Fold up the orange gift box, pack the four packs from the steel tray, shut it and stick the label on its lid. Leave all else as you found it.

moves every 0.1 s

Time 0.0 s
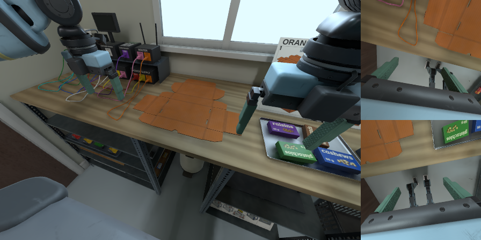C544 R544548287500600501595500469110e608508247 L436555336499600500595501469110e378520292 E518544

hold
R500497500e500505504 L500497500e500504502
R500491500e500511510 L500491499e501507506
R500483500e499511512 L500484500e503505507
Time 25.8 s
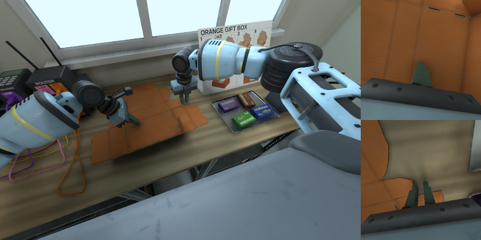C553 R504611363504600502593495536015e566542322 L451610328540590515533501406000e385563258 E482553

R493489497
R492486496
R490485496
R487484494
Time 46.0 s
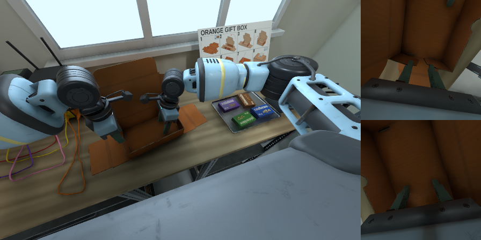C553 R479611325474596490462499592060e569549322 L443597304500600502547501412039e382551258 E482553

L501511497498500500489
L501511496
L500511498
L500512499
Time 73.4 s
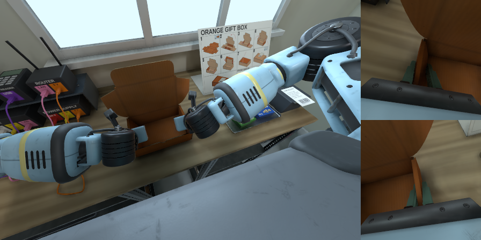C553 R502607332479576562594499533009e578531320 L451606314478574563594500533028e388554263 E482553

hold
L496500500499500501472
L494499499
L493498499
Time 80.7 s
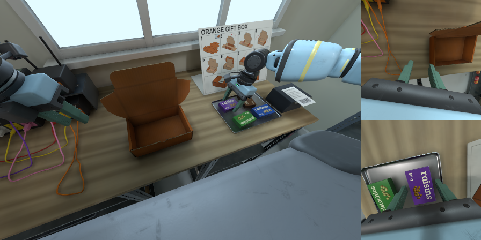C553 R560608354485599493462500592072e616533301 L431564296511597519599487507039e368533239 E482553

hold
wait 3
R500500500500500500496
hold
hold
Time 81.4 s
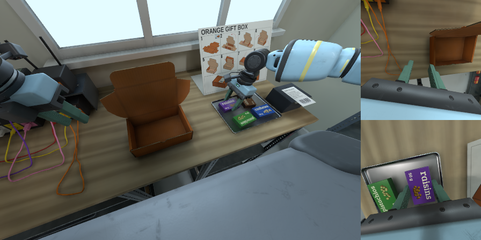C553 R560608354485599493462500592055e616533301 L431564296511597519599487507039e368533239 E482553

R500479500
R498459499500502500500e504486494
R491453493500510500500e504482493
R483462485500518500500e504484493
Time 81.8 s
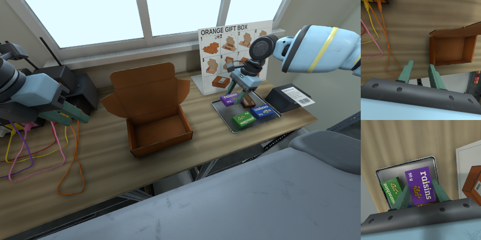C553 R559597354484599494465500594055e618529299 L431564297511597519599487507039e368533239 E482553

R477476480500525500500
R472486478500530500500
R471494476499531500500
R470495476499532500500
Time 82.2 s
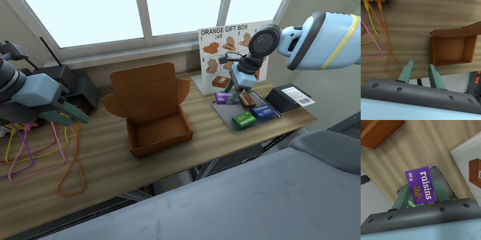C553 R547588343483599502509499600055e618525298 L431564297511597519599487507039e368533239 E482553

R471496477499532500500e489488506
R470495476499532500500e487485507
R469495476499532500500e482489511
R464496475500532500500e476492516
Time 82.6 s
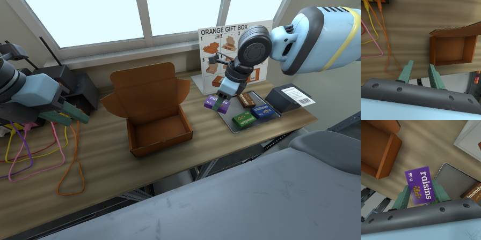C553 R533585333486599509553500585055e612520301 L431564297511598519599487507039e368533239 E482553

R455497475500530500500e463486521
R447497476499528500500e447481524
R440498479499522500500e437481523
R436500483500516501500e432485519
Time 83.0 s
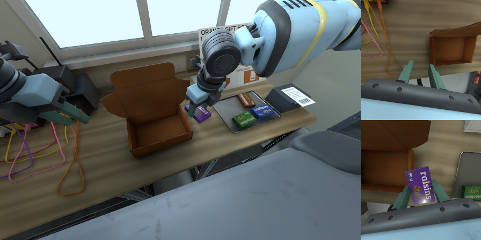C553 R511584324491599514582499557055e591513311 L431564297511598519599487507039e368533239 E482553

R435501485500513501500e430489514
R436500486500511500500e430494509
R437500486500510500500e432497503
R440503487500510501500e437500498
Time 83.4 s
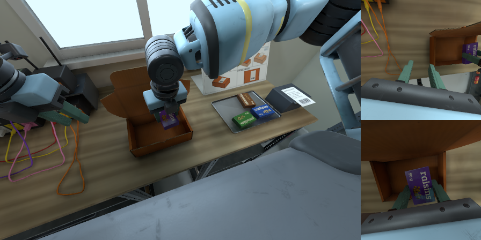C553 R483585317494599516591499542055e560509315 L431564297511597519599487507039e368533239 E482553

R454514490500508501500e452507498
R473524494500504501500e468513500
R488518498500502501500
R497507500
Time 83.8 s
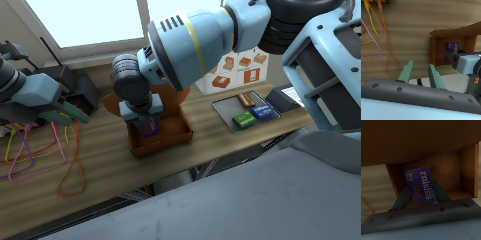C553 R469592314494599516594500535055e545513315 L431564297511597519599487507039e368533239 E482553

R500500501500500500500
hold
hold
R500516500
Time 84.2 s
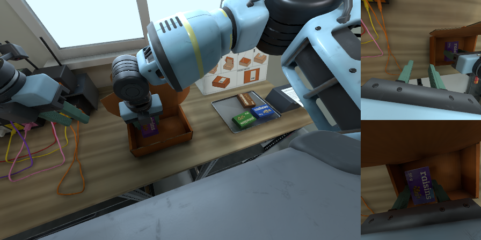C553 R469592315494599516594500535055e545513315 L431564297511597519599487507039e368533239 E482553

R500532501
R500535501
R500528501e494512502
R500521500
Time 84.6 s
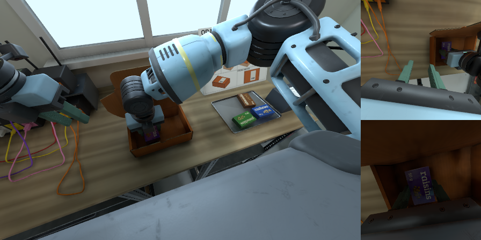C553 R469605315494599516594500535055e542520317 L431564297511597519599487507039e368533239 E482553

R500514500
R500508500
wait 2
R500500500
hold
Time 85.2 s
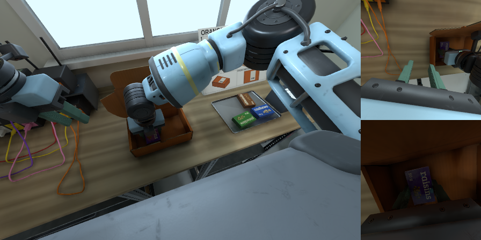C553 R469609315494599516594500535055e541522317 L431564297511597519599487507039e368533239 E482553

hold
hold
R500500500500500500511
hold
hold
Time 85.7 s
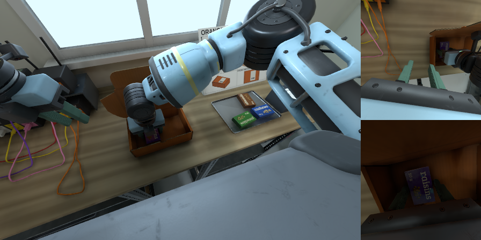C553 R469609315494599516594500535066e541522317 L431564297511597519599487507039e368533239 E482553

hold
R500492499
R501473496
R505456494
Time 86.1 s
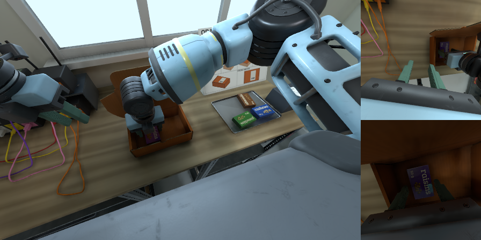C553 R469601314494598516594500535066e542519316 L431564297511597519599487507039e368533239 E482553

R511450495500498500500e518470494
R521457498500495500500
R539474504500491500500
R555489509500487500500
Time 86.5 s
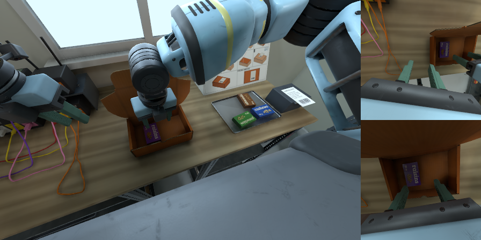C553 R482586314492598516590500544066e556509315 L431564297512597519599487507039e369533239 E482553

R561497512500485500500e567502499
R563500512500484500500e569504493
R562500511500485499500e569509488
R562501512500484499500e570513482
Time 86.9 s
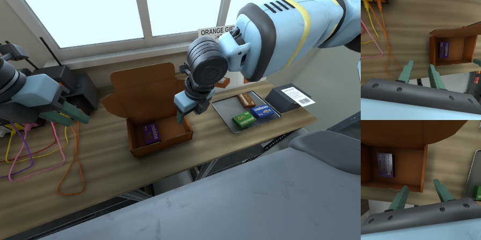C553 R509585319489598513577500564066e586512313 L431564297512597519599487507039e368533239 E482553

R562502514500480500500e568519476
R560502514500476500500e563523472
R557504512500473499500e555525470
R552505512500470499500e547522469
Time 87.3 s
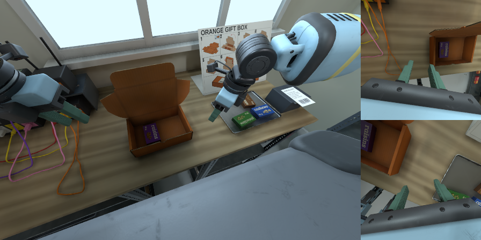C553 R534587324485598508549500587066e614521301 L431564297511597519599487507039e368533239 E482553

R547505511500469500500
R542505510501470500500
R539505510501470499500
R537506510500470499500
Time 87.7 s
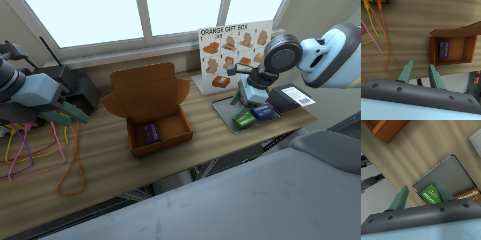C553 R553589328483599501506500600066e627530289 L431564297511597519599487507039e368533239 E482553

R537506510500470500500
R537506510501470500500
R538505510501469500500
R532505508500474500500
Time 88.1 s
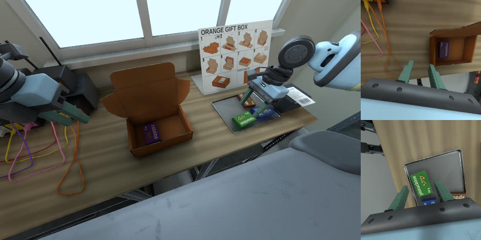C553 R567591332484598494468500595066e633535283 L431564297511597519599487507039e368533239 E482553

R517503504500485500500
R505501501
L500500500
hold
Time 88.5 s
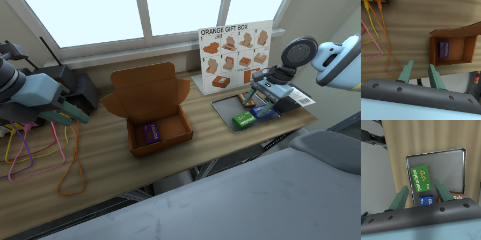C553 R572592333484598492455500590066e634536281 L431564297511597519599487507039e368533239 E482553

R500506500500500499506
R501521500500498500500e499501501
R502531499500497500500e500503500
R502528500e501503501
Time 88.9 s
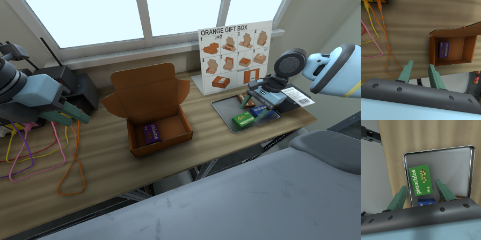C553 R572602332485599492453500588072e633537282 L431565297511597519599487507039e368533239 E482553

R501523499e500503501
R501518500e499502502
R500515500e499501502
R500508500
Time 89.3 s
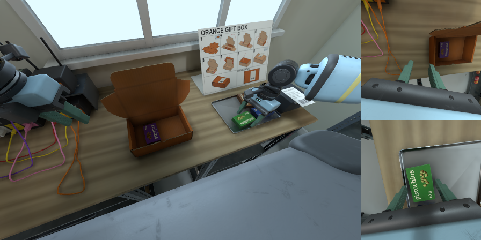C553 R572609332485599492453500588072e633538283 L431565297511597519599487507039e368534239 E482553

hold
hold
R500500500500500500481
hold
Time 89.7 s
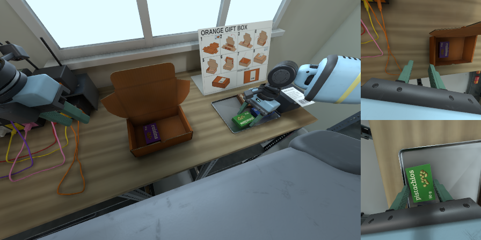C553 R572609332485599492453500588056e633538283 L431565297511597519599487507039e368533239 E482553

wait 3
R500500500500500500496
hold
hold
R500478500
R498458500500502500500
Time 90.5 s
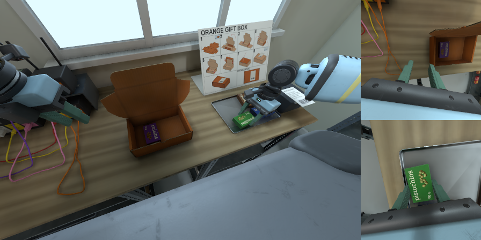C553 R572606332485599492453500588055e633538282 L431565297511597519599487507039e368533239 E482553

R487453498500510500500
R476462496500518500500
R467475496500526500500
R464488495499530500500e487485515
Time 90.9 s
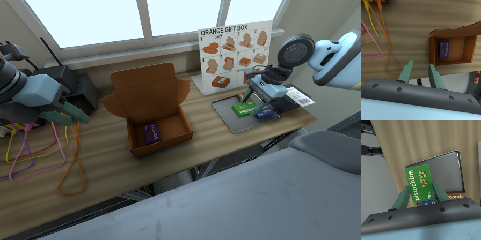C553 R565590332484599496471499596055e632534284 L431565297511597519599487507039e368533239 E482553

R461494495499532500500
R462495495500532500500
R462496494500532500500
R462496494500532500500
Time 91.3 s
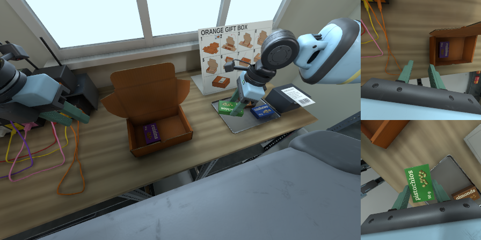C553 R549587329484599503517499598055e624527292 L431564297511597519599487507039e368533239 E482553

R460496495499533501500e472481523
R458496494499533501500e467478524
R453496493500532500500e457477527
R447497492500532500500e446477529
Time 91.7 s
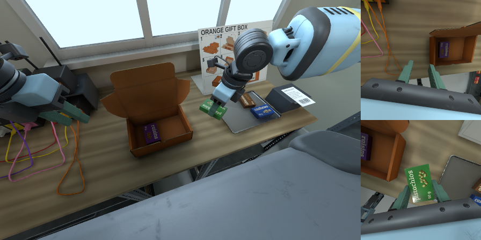C553 R531585327487599510561500579055e609518303 L431564297511597519599487507039e368533239 E482553

R440499492499528500500e437479528
R435499491500524500500e430481524
R435501490500520500500e428486518
R439503491500517501500
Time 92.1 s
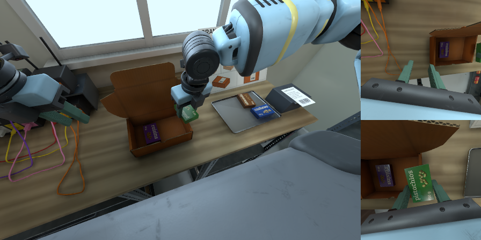C553 R505585323492599515587499549055e579510314 L431564297511598519599487507039e368533239 E482553

R454514493500512501500
R472523495500508500500
R488518499
hold
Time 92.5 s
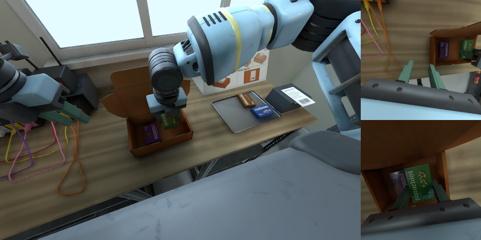C553 R487592321495599516594499535055e563513317 L431564297511598519599487507039e369533239 E482553

hold
hold
R500500500
hold
R500509500
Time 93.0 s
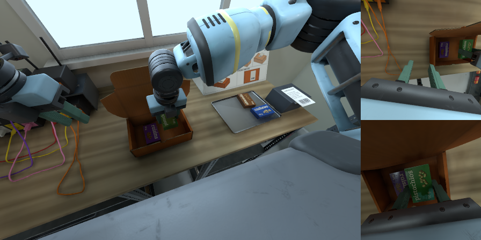C553 R487592321494599516594500535055e563513317 L431564297511597519599487507039e368533239 E482553

R500524501e496511504
R500533501e494515505
R499531501e493513504
R499524500
